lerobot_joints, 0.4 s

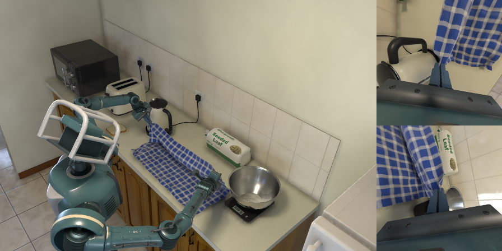R joints 76 -6 -87 55 80 -22 -82, 591 241 170, 41 79 -45, 39 30 87, 2. L joints 67 119 -83 85 106 -52 -90, 245 734 180, 40 20 -90, -72 -53 -44, 2. Torso joints 496. Camera 351 -957 1321, 6 82 -57, 100 -6 2
{"right_j1.pos": 75.5, "right_j2.pos": -6.1, "right_j3.pos": -87.3, "right_j4.pos": 55.0, "right_j5.pos": 79.5, "right_j6.pos": -22.3, "right_j7.pos": -81.8, "right_grip.pos": 2, "left_j1.pos": 67.5, "left_j2.pos": 118.6, "left_j3.pos": -82.9, "left_j4.pos": 85.2, "left_j5.pos": 105.6, "left_j6.pos": -52.0, "left_j7.pos": -90.2, "left_grip.pos": 2, "t1.pos": 495.6}

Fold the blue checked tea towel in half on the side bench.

{"right_j1.pos": 84.8, "right_j2.pos": -2.8, "right_j3.pos": -84.3, "right_j4.pos": 61.2, "right_j5.pos": 82.9, "right_j6.pos": -31.1, "right_j7.pos": -77.0, "right_grip.pos": 0, "left_j1.pos": 63.5, "left_j2.pos": 119.8, "left_j3.pos": -65.3, "left_j4.pos": 83.0, "left_j5.pos": 105.5, "left_j6.pos": -70.4, "left_j7.pos": -88.5, "left_grip.pos": 0, "t1.pos": 494.8}
